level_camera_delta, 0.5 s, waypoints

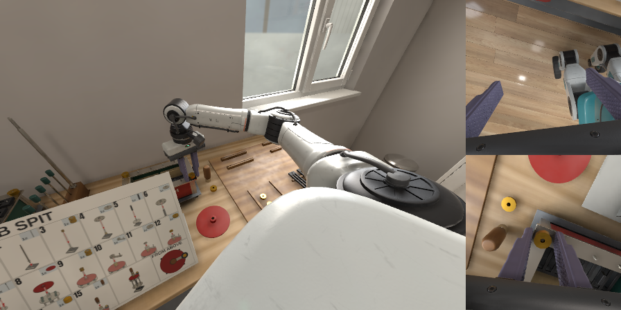R -161 433 430, -1 100 0, -75 0 -66, 33. L -312 196 -197, 0 100 0, 61 0 79, 128. Base. Head -52 38. Camera 561, 0 61 79, 100 0 0

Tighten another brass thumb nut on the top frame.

R500500500500462500467 B500500500
